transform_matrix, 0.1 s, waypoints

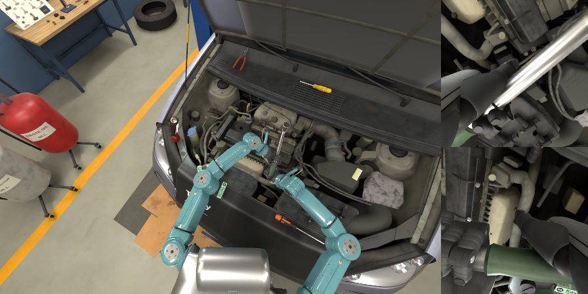R 619 38 1022, 52 84 -14, -13 -9 -99, 0, tips 54 100 78, 22 49 77, 3 40 73. L 668 -59 1053, 4 -99 -10, 1 -10 99, 0, tips 63 -98 78, 22 -35 65, 4 -37 62. Base. Camera 176 8 2006, 41 25 -88, 41 -91 -7
right matrix: 0.843 -0.127 0.523 0.619 -0.534 -0.086 0.841 0.038 -0.062 -0.988 -0.140 1.022; gripper: 0.000; thumb: 0.054 0.100 0.078; index: 0.022 0.049 0.077; middle: 0.003 0.040 0.073
left matrix: 0.999 0.012 0.037 0.668 0.038 -0.104 -0.994 -0.059 -0.008 0.994 -0.105 1.053; gripper: 0.000; thumb: 0.063 -0.098 0.078; index: 0.022 -0.035 0.065; middle: 0.004 -0.037 0.062
base: 0.000 0.000 0.000

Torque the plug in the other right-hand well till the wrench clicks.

right matrix: 0.926 0.009 0.378 0.610 -0.367 -0.209 0.906 0.003 0.087 -0.978 -0.190 1.019; thumb: 0.055 0.100 0.078; index: 0.022 0.048 0.071; middle: 0.005 0.045 0.063
left matrix: 0.922 -0.081 0.378 0.688 0.376 -0.038 -0.926 -0.086 0.089 0.996 -0.005 1.046; thumb: 0.064 -0.096 0.080; index: 0.022 -0.038 0.060; middle: 0.005 -0.041 0.054
base: 0.000 0.001 0.002
